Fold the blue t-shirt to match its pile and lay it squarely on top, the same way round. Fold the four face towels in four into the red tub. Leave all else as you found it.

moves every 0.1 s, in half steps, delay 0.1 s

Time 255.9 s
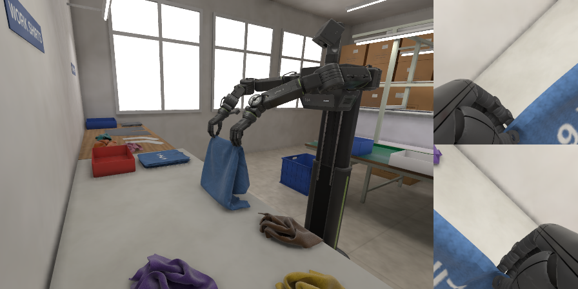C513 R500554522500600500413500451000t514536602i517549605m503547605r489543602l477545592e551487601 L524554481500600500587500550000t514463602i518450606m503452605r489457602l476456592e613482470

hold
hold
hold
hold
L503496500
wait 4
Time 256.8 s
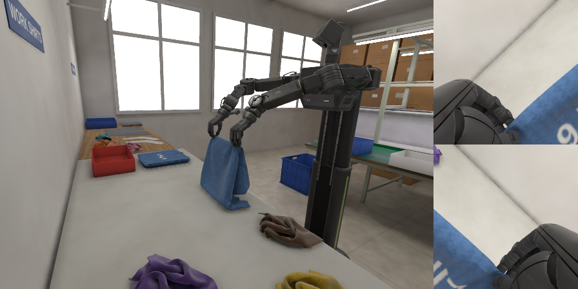C513 R500554522500600500413500451000t514536602i517549605m503547605r489543602l477545592e551487601 L524554481500600500587500550000t514463602i518450606m503452605r489457602l476456592e613482470

hold
R507474501 L509476503
R511452503 L511454505
R516434507 L516436507
R520430508 L520430508
R523428511 L521428509e511456486
R524428512 L524428512e514452486
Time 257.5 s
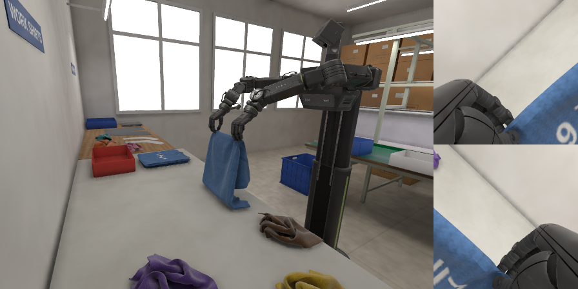C513 R502544523500600499413499451000t514536602i517549605m503547605r489543602l477545592e550482605 L526544482499600500587500550000t514463602i518450606m503452605r489457602l476456592e615475466

R526430514 L529430514e514454486
R531430516 L531430516e517454486
R537432519 L539432518e518456484
R543432522 L543434522e521456484
R549440524 L549440524e521460484
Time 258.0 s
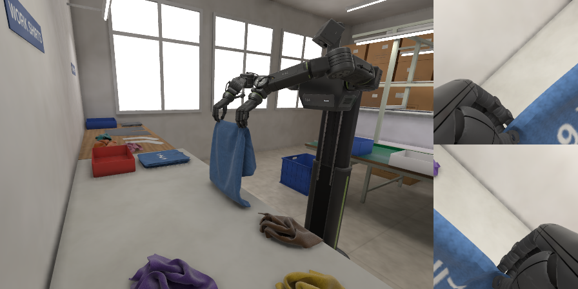C513 R508529527500600499413499451000t514536602i517549605m503547605r489543602l477545592e551475612 L532529486499600500587501550000t514463602i518450606m503452605r489457602l476456592e619465462

R551448527 L551448527e522462485
R553464529 L553462529
R553476529 L554476527
R550486526e508488527 L550486526
R547492523 L547494523
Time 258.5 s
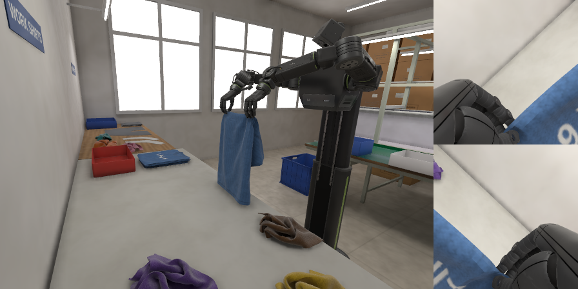C513 R518522533499600499413499451000t514536602i517549605m503547605r489543602l477545592e553472620 L542522491499600500587501550000t514463602i518450606m503452605r489457602l476456592e623458459

R541500520 L541500520
R536506518 L534506516
R527514512 L527514512
R521520509 L521522509
R514518505 L516518507
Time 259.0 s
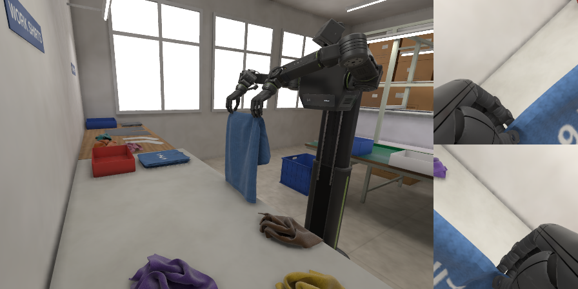C513 R524523536500600499413499451000t514536602i517549605m503547605r489543602l477545592e554472624 L548523495499600500587501550000t514463602i518450606m503452605r489457602l476456592e625458458

hold
hold
hold
hold
hold
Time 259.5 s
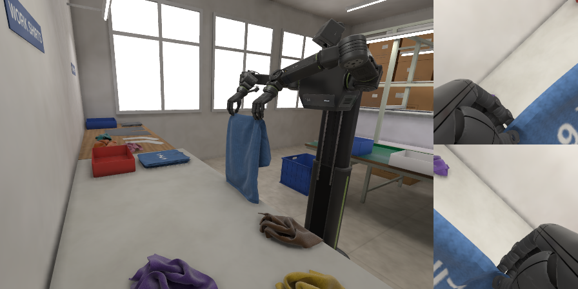C513 R525525537500600500413500451000t514536602i517549605m503547605r489543602l477545592e554473624 L549525495500600500587500550000t514463602i518450606m503452605r489457602l476456592e625458458

hold
hold
hold
hold
hold
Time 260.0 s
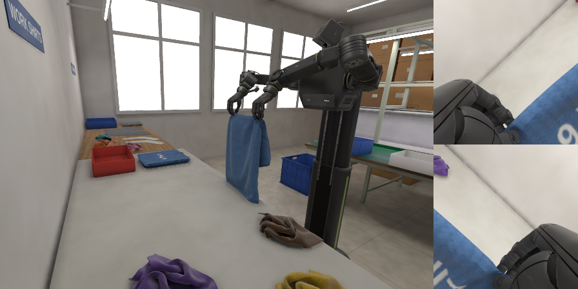C513 R525525537500600500413500451000t514536602i517549605m503547605r489543602l477545592e554473624 L549525495500600500587500550000t514463602i518450606m503452605r489457602l476456592e625458458

hold
hold
hold
hold
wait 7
R524492512 L523494511
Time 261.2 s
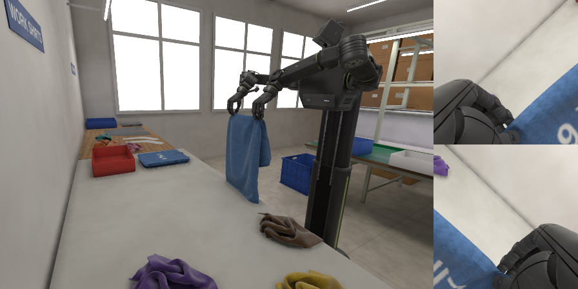C513 R525525537500600500413500451000t514536602i517549605m503547605r489543602l477545592e554473624 L549525495500600500587500550000t514463602i518450606m503452605r489457602l476456592e625458458

R544486523 L544488523e510480498
R559484531 L559486531e513466501
R563488533 L563488533e511456508
R563496533 L563496533e507462510
R560506533 L559506531e505466513
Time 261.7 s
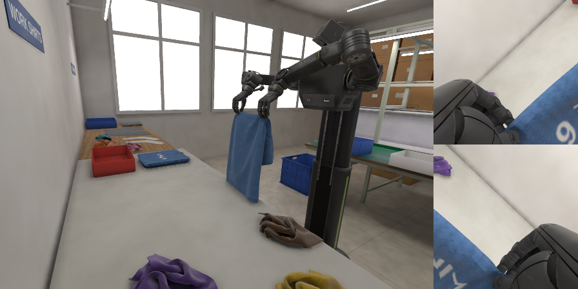C513 R536523543499600499413499451000t514536602i517549605m503547605r489543602l477545592e556473630 L560523501499600500587501550000t514463602i518450606m503452605r489457602l476456592e627452458

R551514527 L551514527e500470517
R543522522 L543522522e496482516
R529530514 L530528515e492500509
R517536508 L517536508e487514505
R509538503 L509538503
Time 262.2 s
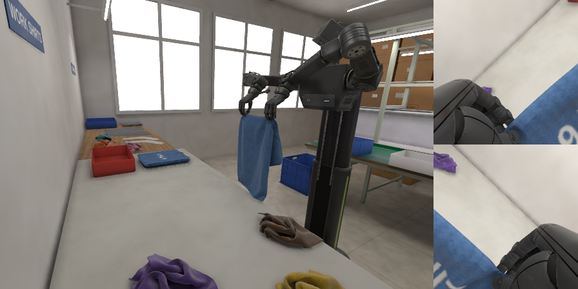C513 R543529547500600500413500451000t514536602i517549605m503547605r489543602l477545592e558475634 L567529505500600500587500550000t514463602i518450606m503452605r489457602l476456592e626449461

R503536497 L501538499
R490528490 L490528490
R473520482 L474520481
R454512473 L456512471
R441508463e484496456 L441508463
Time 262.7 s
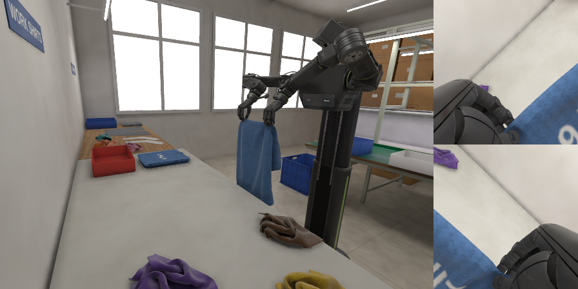C513 R539534544500600500413500451000t514536602i517549605m503547605r489543602l477545592e557477631 L563534503500600500587500550000t514463602i518450606m503452605r489457602l476456592e624454461

R436504460 L434506459
R434504459 L434506459
R436504460 L436506460
R438508463 L438508463
R441514466 L443514464
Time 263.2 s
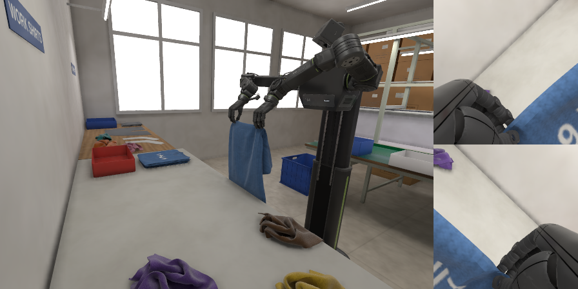C513 R524536536500600500413500451000t514536602i517549605m503547605r489543602l477545592e554477623 L548536494500600500587500550000t514463602i518450606m503452605r489457602l476456592e622458461

R446524467 L444524466
R447534469 L448534467e480558506
R450542469 L450542469e482562507
R453546471 L454546470e482562510
R456548471e493520452 L456548471
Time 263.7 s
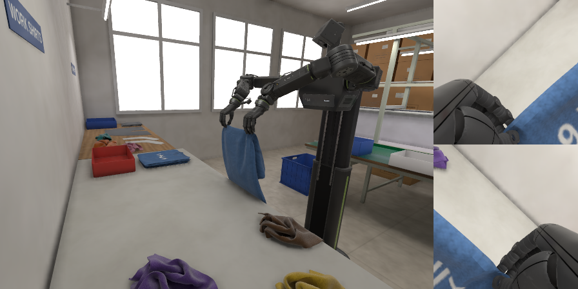C513 R512544529501600500413500451000t514536602i517549605m503547605r489543602l477545592e551481614 L536544488500600500587500550000t514463602i518450606m503452605r489457602l476456592e618468463

R458548474 L457548473
R458548474 L458548474
R458548474 L460550475
R458548474 L458550474
R457548473 L458550474
